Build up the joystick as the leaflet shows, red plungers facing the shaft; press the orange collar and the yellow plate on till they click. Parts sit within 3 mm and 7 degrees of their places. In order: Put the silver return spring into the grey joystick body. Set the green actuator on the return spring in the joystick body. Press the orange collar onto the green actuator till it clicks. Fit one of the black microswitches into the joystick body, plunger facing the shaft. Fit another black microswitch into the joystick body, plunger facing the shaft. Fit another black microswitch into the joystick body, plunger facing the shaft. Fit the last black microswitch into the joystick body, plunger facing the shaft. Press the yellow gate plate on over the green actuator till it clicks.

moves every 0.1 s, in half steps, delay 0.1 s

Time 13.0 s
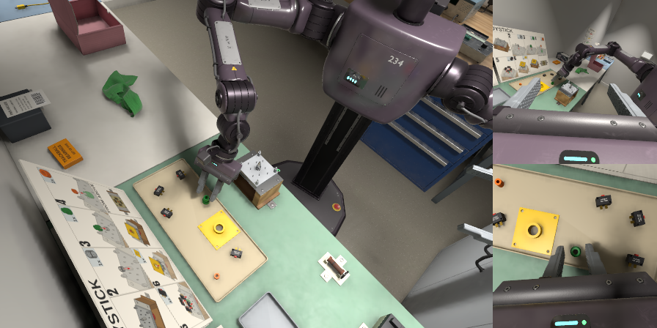C553 R501677354476589462415500553033e497593449 L622601321408507538535471589110e723619363

R499528503
R499524503
R499516503500500500482
R499506503
hold
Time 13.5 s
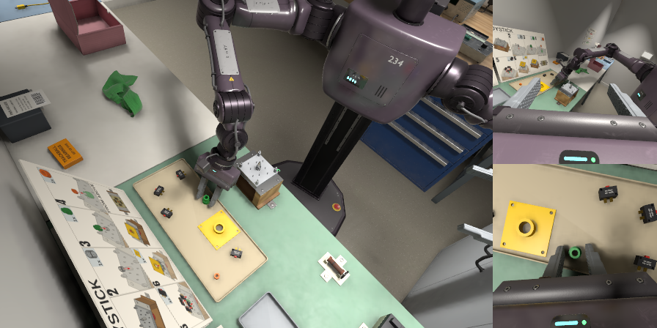C553 R501684354477590462415500553033e497596448 L621601321408507538535472589110e723619363

hold
hold
hold
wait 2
R501496502
R502480503
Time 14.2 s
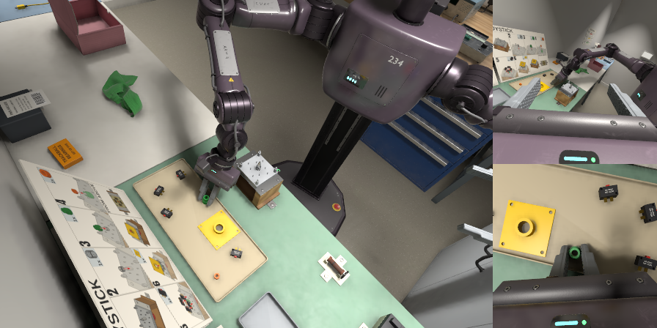C553 R501684354477590462415500553020e497596448 L621601321408507538535471589110e723619363

R507460508500498500500e500478504
R525436516500494500500e500468512
R547422526500492500500e499466519
R566420538500490500500e500468521
R578424543500488500500e500470521
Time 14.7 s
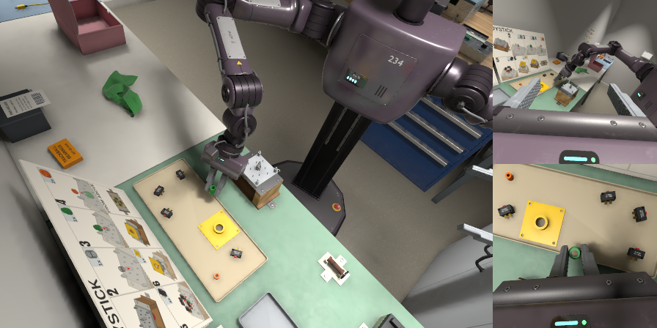C553 R507671357478589461413500549020e497590451 L621601321408507538535471589110e723619363

R584436546502486499500e502470515
R584446546502486499500
R577458541500486500500
R564472535500488500500e506474499
R543492526502492499500e507474496
